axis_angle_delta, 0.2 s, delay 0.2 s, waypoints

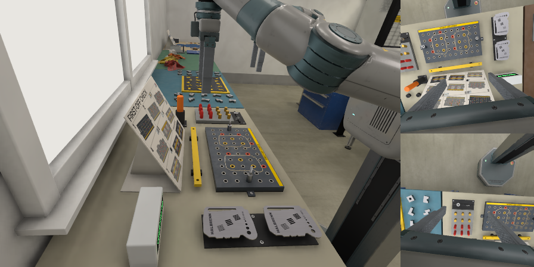R 376 -490 273, 2 5 -100, 8 99 5, 128. L 681 -41 312, 0 0 -100, 0 100 0, 128. Base. Camera 746 580 485, -9 -87 -49, -100 7 6

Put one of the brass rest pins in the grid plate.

right position: -0.5 -1.7 -2.3; rotation: 0.62 -0.15 -0.77 4.5
left position: -0.1 -0.1 0.1; rotation: -0.25 -0.92 0.31 0.1
base: -0.1 0.0 0.0
